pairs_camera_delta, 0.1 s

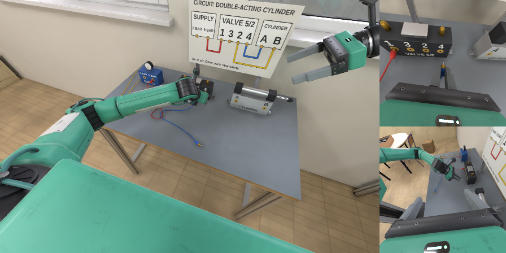R 294 -165 418, -79 18 58, 29 -73 62, 110. L 60 -143 752, 35 -3 94, 86 40 -31, 12. Base. Camera 570, 0 -62 -79

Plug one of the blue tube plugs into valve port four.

R: position x=+0 y=+0 z=+0 rotation rx=+0.0 ry=+0.1 rz=-0.1 | L: position x=+3 y=-9 z=+18 rotation rx=+0.4 ry=-4.7 rz=-5.9 grip=-12 | base forward=+0 left=+0 turn_left=+0.0
